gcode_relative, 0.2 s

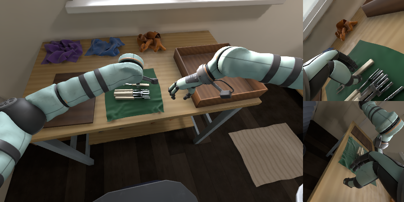R 462 -194 72, 1 3 -100, 26 96 3, 30, tips 12 18 105, 17 60 105, 4 61 105. L 595 -52 23, 0 0 -100, -99 16 0, 20, tips 13 -23 104, 17 -55 105, 4 -55 105. Base. Camera 202 -17 488, 52 -14 -84, -18 -98 5

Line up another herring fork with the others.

T1 G91 G1 X0.0 Y0.0 Z0.0 A0.0 B0.0 C0.0 S30.1
T2 G91 G1 X-2.1 Y-0.7 Z-1.4 A0.0 B0.0 C-0.5 S19.6
